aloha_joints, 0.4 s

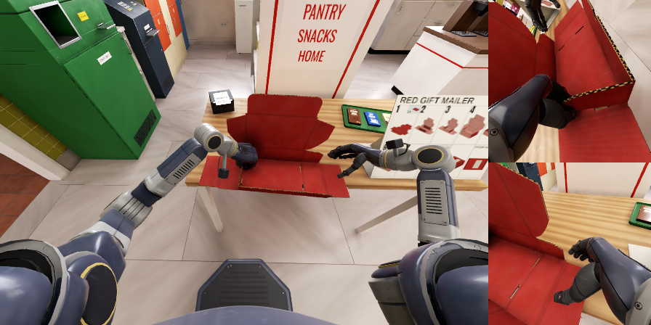R joints 82 47 -59 89 81 -80 3, 473 -344 863, -2 61 -79, 100 -1 -3, 83, tips 15 -3 124, 21 95 125, 4 96 125, -13 97 122, -28 96 107. L joints 25 50 -65 91 58 -72 -36, 494 -11 817, 21 3 -98, -16 99 -1, 0, tips 14 -37 124, 20 -51 123, 4 -51 125, -12 -53 121, -28 -52 110. Torso joints 490. Base. Head 0 52. Camera 106 -2 1344, 62 0 -79, 0 -100 0
[0.428, 0.865, -1.127, 1.583, 1.010, -1.256, -0.626, 0.00, 0.014, -0.037, 0.124, 0.020, -0.051, 0.123, 0.004, -0.051, 0.125, -0.012, -0.053, 0.121, -0.028, -0.052, 0.110, 1.425, 0.823, -1.029, 1.550, 1.417, -1.393, 0.059, 0.87, 0.015, -0.003, 0.124, 0.021, 0.095, 0.125, 0.004, 0.096, 0.125, -0.013, 0.097, 0.122, -0.028, 0.096, 0.107, 0.490, 0.000, 0.000, 0.000, -0.002, 0.908]

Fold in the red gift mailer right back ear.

[0.428, 0.853, -1.134, 1.568, 1.006, -1.247, -0.635, 0.00, 0.016, -0.051, 0.120, 0.020, -0.047, 0.123, 0.004, -0.046, 0.123, -0.012, -0.052, 0.121, -0.028, -0.051, 0.109, 1.377, 0.744, -1.084, 1.674, 1.283, -1.279, 0.269, 0.86, 0.015, -0.003, 0.124, 0.021, 0.096, 0.125, 0.004, 0.096, 0.125, -0.013, 0.096, 0.122, -0.028, 0.096, 0.107, 0.489, 0.000, 0.000, 0.000, -0.004, 0.906]
